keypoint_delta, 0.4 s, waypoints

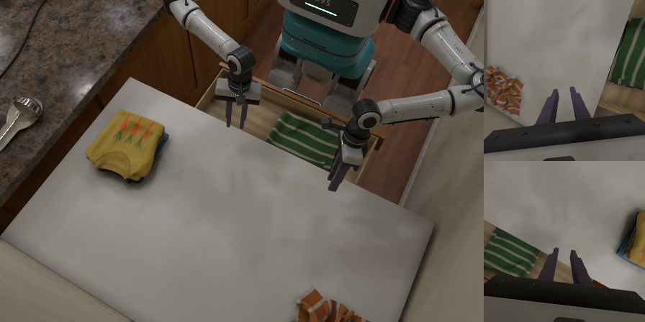R -25 1189 712, -8 98 -16, -99 -6 12, 30. L 262 1183 506, -19 93 -33, 10 35 93, 30. Base. Camera 2121, 0 90 44, 100 0 0

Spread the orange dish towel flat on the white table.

R485501505505497487505499482 L508521450460482464502479470 B500500500
